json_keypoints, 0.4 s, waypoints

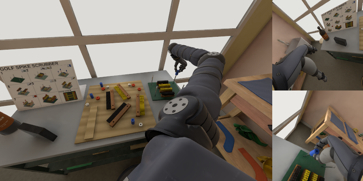R 237 -836 166, 0 0 -100, -73 -68 0, 15, tips 15 32 124, 23 63 125, 6 61 125, -10 43 56, -22 42 51. L 400 303 462, 0 0 -100, -100 0 0, 96, tips 15 12 123, 21 -106 124, 4 -106 125, -13 -107 122, -28 -104 102. Base. Head -52 44. Camera 100 -65 603, 44 -57 -70, -79 -61 0
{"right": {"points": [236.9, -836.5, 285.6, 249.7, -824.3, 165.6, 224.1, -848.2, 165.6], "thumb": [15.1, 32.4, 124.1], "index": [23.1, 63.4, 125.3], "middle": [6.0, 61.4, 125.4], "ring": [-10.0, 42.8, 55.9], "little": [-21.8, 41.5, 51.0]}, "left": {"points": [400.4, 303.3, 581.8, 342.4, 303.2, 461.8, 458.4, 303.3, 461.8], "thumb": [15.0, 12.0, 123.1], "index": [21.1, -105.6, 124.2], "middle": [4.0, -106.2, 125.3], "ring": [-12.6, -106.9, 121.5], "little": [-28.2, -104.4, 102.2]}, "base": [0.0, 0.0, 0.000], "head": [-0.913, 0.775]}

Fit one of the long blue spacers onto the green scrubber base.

{"right": {"points": [237.3, -836.4, 228.1, 244.7, -829.3, 108.1, 230.0, -842.9, 108.1], "thumb": [16.1, 44.4, 120.8], "index": [22.2, 57.3, 123.5], "middle": [5.9, 55.6, 123.3], "ring": [-10.3, 42.2, 56.2], "little": [-21.4, 41.4, 51.2]}, "left": {"points": [400.6, 303.2, 582.0, 342.6, 303.0, 462.0, 458.6, 303.2, 462.0]}}
